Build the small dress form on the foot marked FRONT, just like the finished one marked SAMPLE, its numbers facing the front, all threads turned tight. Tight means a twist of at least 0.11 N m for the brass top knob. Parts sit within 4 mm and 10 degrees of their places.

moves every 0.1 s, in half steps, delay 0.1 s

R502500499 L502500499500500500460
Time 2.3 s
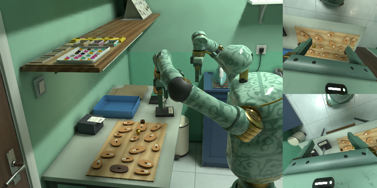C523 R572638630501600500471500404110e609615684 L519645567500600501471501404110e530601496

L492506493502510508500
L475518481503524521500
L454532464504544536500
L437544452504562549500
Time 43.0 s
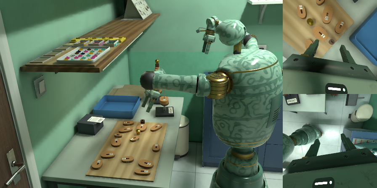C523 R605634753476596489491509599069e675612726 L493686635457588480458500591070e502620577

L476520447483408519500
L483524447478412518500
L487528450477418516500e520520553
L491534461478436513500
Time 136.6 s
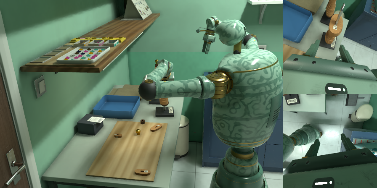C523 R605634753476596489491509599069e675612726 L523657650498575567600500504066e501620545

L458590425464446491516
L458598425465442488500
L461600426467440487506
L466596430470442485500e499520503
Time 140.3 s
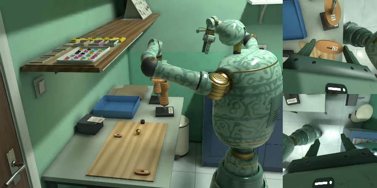C523 R605634753476596489491509599069e675612726 L518643651510598515584500445089e505599572

L537424567503594498500
L538452566504590495500
L537478564503584494500
L529506553502568492500
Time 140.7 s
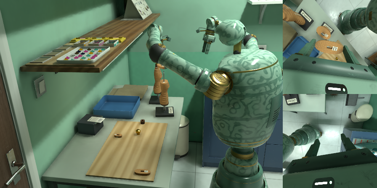C523 R605634753476596489491509599069e675612726 L525627665520598506531500405089e516589591

L519524536500546493500
L505540516501524497500
L498546504
L496534498
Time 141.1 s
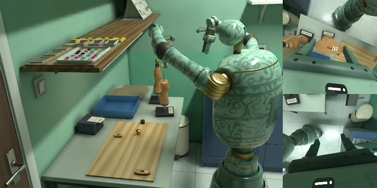C523 R605634753476596489491509599069e675612726 L530631674526597498495500400089e523591604

L498520497
L498508497
L499504498
hold
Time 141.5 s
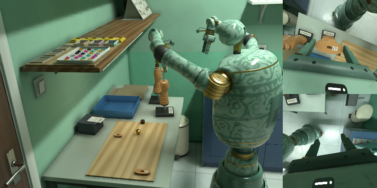C523 R605634753476596489491509599069e675612726 L529637674525597499495500400089e521594603

hold
hold
L496500498
L494502497
L495510496
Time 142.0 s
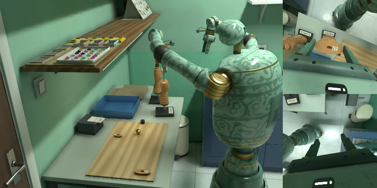C523 R605634753476596489491509599069e675612726 L529637674525597499495500400089e521594603

L498518497
L499522498
L502522499
L502526499
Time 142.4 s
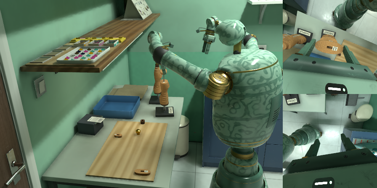C523 R605634753476596489491509599069e675612726 L528640673525597499495500400089e519596602

L500530500
L500542500
L500552500
L500548500
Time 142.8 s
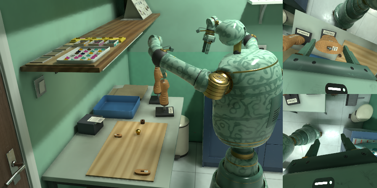C523 R605634753476596489491509599069e675612726 L528647673525597499495500400089e517600602

L500530500500500500513
L502514499
L502504499
hold
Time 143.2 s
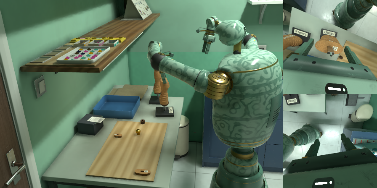C523 R605634753476596489491509599069e675612726 L528655673525597498495500400102e516604602

hold
hold
L499474498
L496446500
L495420499
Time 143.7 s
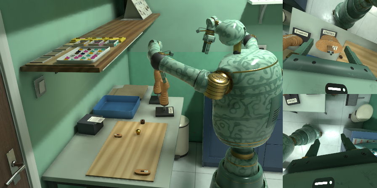C523 R605634753476596489491510599069e675612726 L528651673525597498495500400102e516603602

L495410499
L491410493501496502500
L490420483500490504500
L484450461500478504500
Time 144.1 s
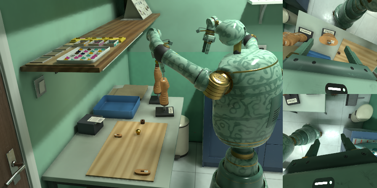C523 R605634753476596489491509599069e675612726 L526634673524597499497500400102e521593602

L477480437500466507500
L467504413498454508500
L462518395498446508495
L459528387498440508500
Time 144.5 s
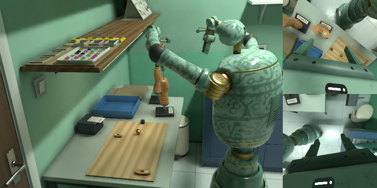C523 R605634753476596489491510599069e675612726 L520630658518598505524500403102e514589588

L461536386497440506488
L462542388494440506500
L464544387494440506484
L464546387493440504500
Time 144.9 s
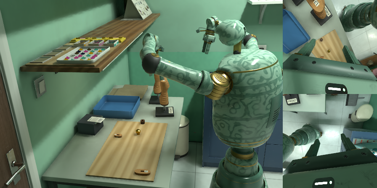C523 R605634753476596489491510599069e675612726 L512638635510599509563501422085e506594561

L465548386495440503493
L466550388495438503500
L468550387494438501494
L468550387494438501500
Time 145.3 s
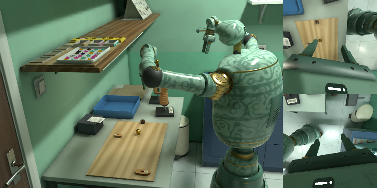C523 R605634753476596489491510599069e675612726 L505648612504599510590501456072e506602538

L470550385494438501494
L470552385494436501500
L473554386495436499494
L474556385495436499500
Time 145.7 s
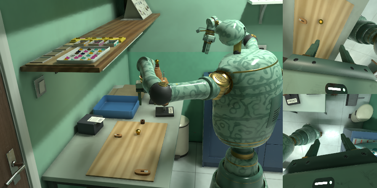C523 R605634753476596489491510599069e675612726 L498659588500600507600500500060e512613517

L475556382496434500493
L477556381496434500500
L477556381495434499495
L478556380495434499500e572548449
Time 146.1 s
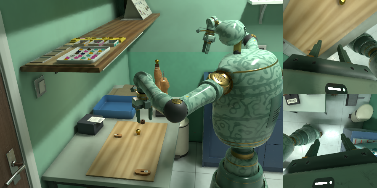C523 R605634753476596489491510599069e675612726 L493670565498600505589500546048e526625500

L481556381496432498500e571546456
L483556380496434498500e570538461
L485558379496436498500e564534471
L488560384496438498500
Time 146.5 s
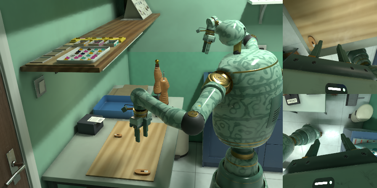C523 R605634753476596489491510599069e675612726 L489682540498600503558499581048e541634490

L492564391496440498500
L495570408496452498500
L496568435496466498500
L498562464497480499500
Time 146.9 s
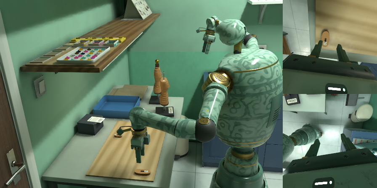C523 R605634753476596489491509599069e676611726 L487696520500600501523499597048e551640486

L498552485
L500534496
L501514497
hold
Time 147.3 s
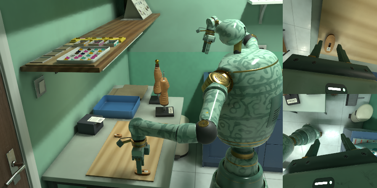C523 R605634753476596489491509599069e676611726 L487705518500600500517500599048e552642487

hold
L500500500
hold
L500502500
L502512499
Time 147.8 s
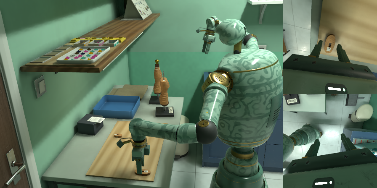C523 R605634753476596489491509599069e676611726 L487705517500600500517500598048e552642487

L502524499500502500500e497496499
L502524499e496488498
L502516499500500500482e495488499
hold
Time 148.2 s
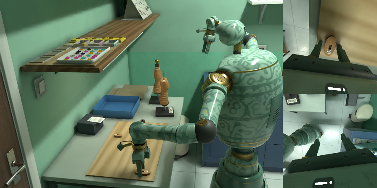C523 R605634753476596489491510599069e675612726 L487709517500600500518500598048e552642487

hold
hold
L500496500
L500474500500500500495
L501446502500502500500
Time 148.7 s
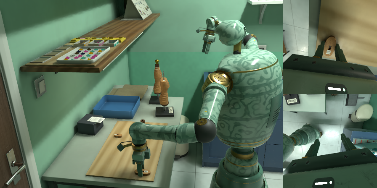C523 R605634753476596489491509599069e675612726 L487710517500600500518500598034e551641486

L502424515499504498500
L503414533500508496500e487478501
L505418564499518494500
L509424590499526494500
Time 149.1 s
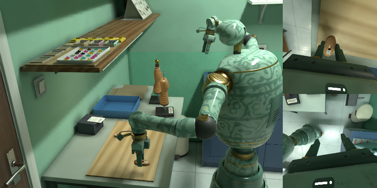C523 R605634753476596489491509599069e675612726 L487696520501600500521500598033e551636486

L513432609498530492500
L515436616498532492500
L516440618498534492500e417472549
L518442617498534492500
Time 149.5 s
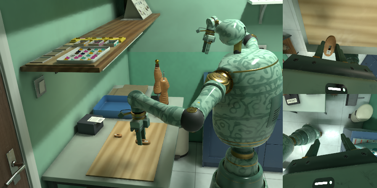C523 R605634753476596489491509599069e676611726 L490681541505600497540501591033e538629491

L519442619498534492500
L522442620499536494500
L523442619497536495500
L523444619498534497500e429450597
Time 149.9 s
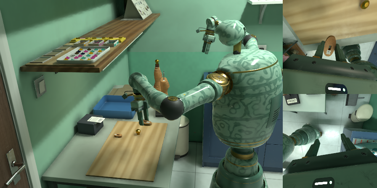C523 R605634753476596489491509599069e675612726 L494669566508599493562500578033e520622505

Re501496497 L524446620499532498500e440446603
L526448619502532499500
L526448619502532499500
L527448621502530499500
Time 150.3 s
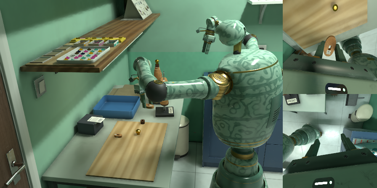C523 R605635753476596489491509599069e675611726 L499658591508599489579501561033e507612526

L530452622503530501500
L530454622504530502500
L530454622505528501500
L532454622508528502500
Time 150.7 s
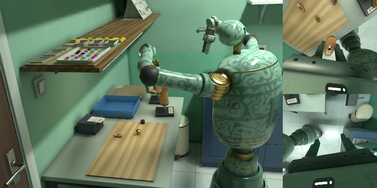C523 R605634753476596489491509599069e676611726 L506647616505599488591500542033e503603551

L534456621508528502500
L534456621508528502500
L534458621511526503500
L534462621511526503500
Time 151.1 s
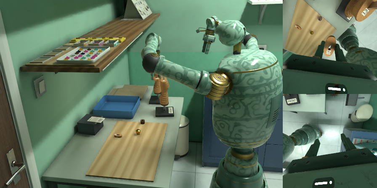C523 R605634753476596489491509599069e676611726 L513638641502600491597500522033e507595575

L537468622511526503500
L539476621511526503500
L532488602510522501500
L525500578507518500500
